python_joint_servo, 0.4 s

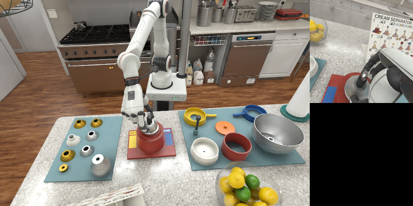R joints 16 2 114 26 43 -40, 611 -27 1076, -2 33 -94, 99 -9 -5, 41, tips 26 24 170, 22 109 170, 9 64 89, -15 61 80, -31 59 72. Torso joints 529. Base. Camera 1152 64 1653, -76 -9 -64, -9 100 -3
arm.servo_j([0.278, 0.040, 1.997, 0.459, 0.744, -0.693])
arm.gripper.move(0.041)
arm.move_thumb(0.026, 0.024, 0.170)
arm.move_index(0.022, 0.109, 0.170)
arm.move_middle(0.009, 0.064, 0.089)
arm.move_ring(-0.015, 0.061, 0.080)
arm.move_little(-0.031, 0.059, 0.072)
torso.move(0.529)
base.move(0.000, 0.000, 0.000)

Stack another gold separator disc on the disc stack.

arm.servo_j([0.277, -0.014, 1.891, 0.309, 0.900, -0.599])
arm.gripper.move(0.040)
arm.move_thumb(0.023, 0.024, 0.169)
arm.move_index(0.022, 0.108, 0.171)
arm.move_middle(0.009, 0.061, 0.101)
arm.move_ring(-0.014, 0.059, 0.087)
arm.move_little(-0.031, 0.057, 0.080)
